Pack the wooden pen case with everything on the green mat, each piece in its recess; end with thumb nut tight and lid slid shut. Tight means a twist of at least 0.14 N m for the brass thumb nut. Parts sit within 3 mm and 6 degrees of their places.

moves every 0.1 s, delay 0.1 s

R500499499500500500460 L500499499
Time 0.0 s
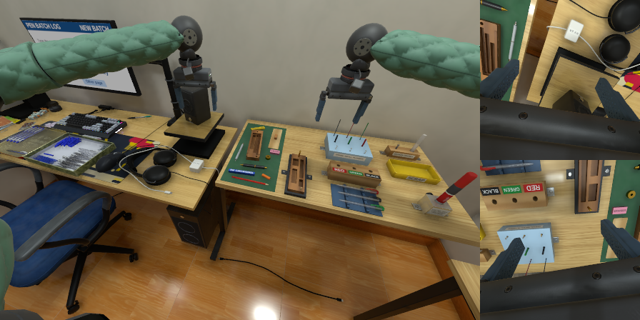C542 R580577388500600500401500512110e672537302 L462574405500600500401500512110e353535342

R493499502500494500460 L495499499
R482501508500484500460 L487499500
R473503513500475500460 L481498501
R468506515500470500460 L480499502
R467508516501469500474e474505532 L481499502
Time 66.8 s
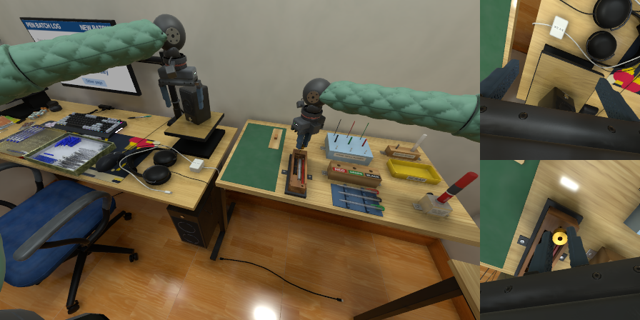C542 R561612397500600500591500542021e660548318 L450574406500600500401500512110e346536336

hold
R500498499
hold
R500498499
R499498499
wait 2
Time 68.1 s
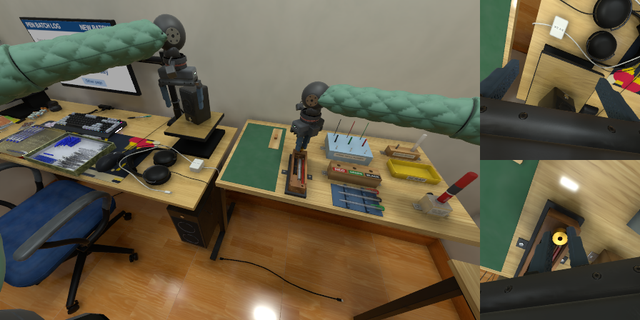C542 R561615397500600500591500542021e660550319 L450574406500600500401500512110e346536335

R501501499
R501501499
R500501499
hold
hold
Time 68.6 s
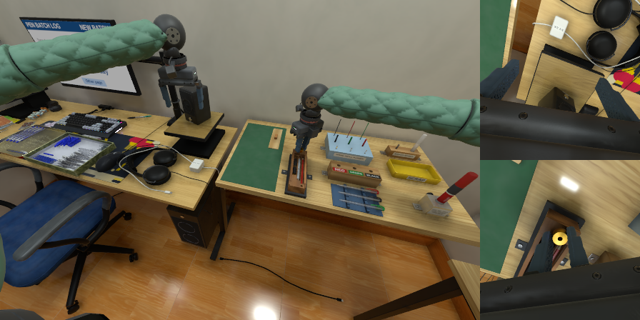C542 R561616397500600500591500542021e660550319 L450574406500600500401500512110e346536335

R500500498500521500500e495500505
R500500498500543500500
R500500498500553500500
R500500498500553500500e495501505
R500500498500552500500
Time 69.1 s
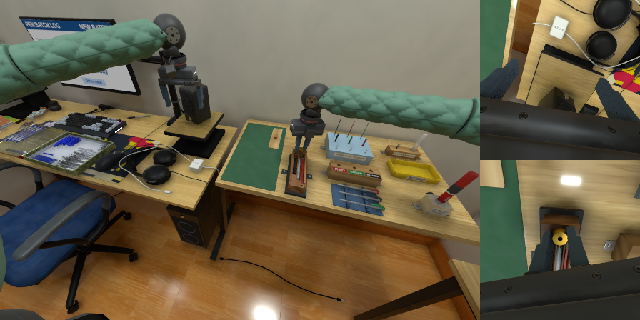C542 R561616397500600501599500484021e660549319 L450573406500600500401500512110e346536336

R500500498500553500500
R499499498499554501500e496504505
R499499498500554501500
R499500499500554501500e496502504 Le504499504
R499500499500554501500
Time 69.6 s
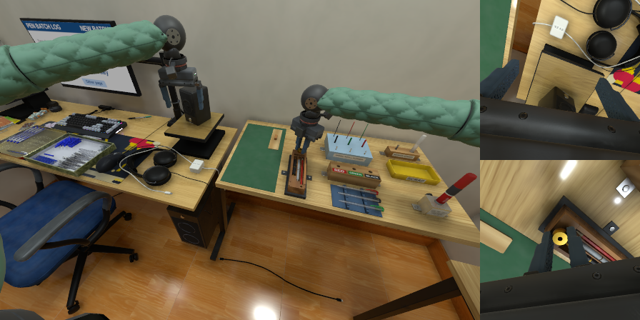C542 R561618397500600500542500409021e660550319 L450575406500600500401500512110e346536335

R499500499500553501500
R499500499500553501500e495503505
R499500499500553501500
R499500499500554501500
R499500500500553501500e495502505
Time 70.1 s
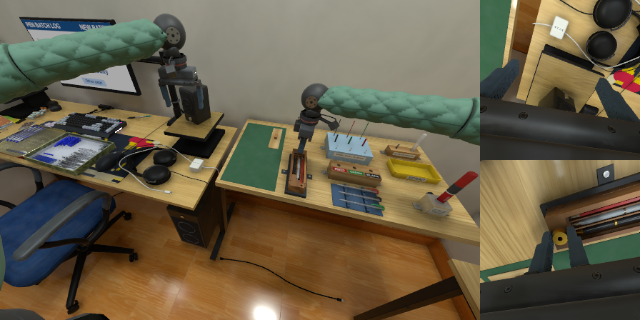C542 R561616397500600500448500415021e660549319 L450573406500600500401500512110e346535336

R499500500500552501500
R499500500500553501500
R500500500500553501500e497503504
R500500500500553501500 Le504500505
R500499500501554500500
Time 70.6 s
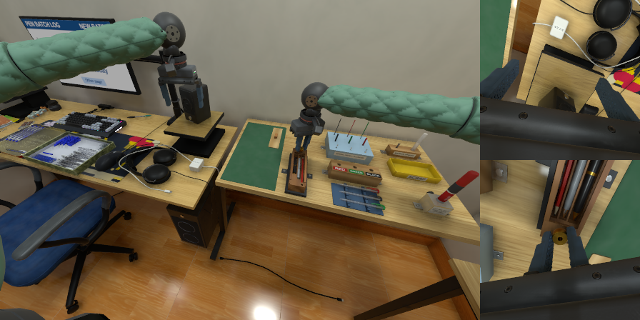C542 R561617397500600500400500494021e660550319 L450574406500600500401500512110e346536336

R499499499501554500500e495504505
R499499499500553501500
R500499499500553501500e496502504
R500499499500552501500
R500499499500553500500
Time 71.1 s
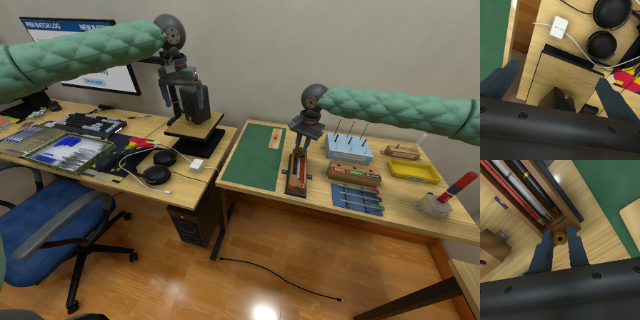C542 R561616397500600500440500580021e660549319 L450573406500600500401500512110e346536336

R500499499500552500500e496502505
R500499499500553500500 Le505499505
R500499498501549500500e496501504
R501500498500530500500
R501499499500511501500
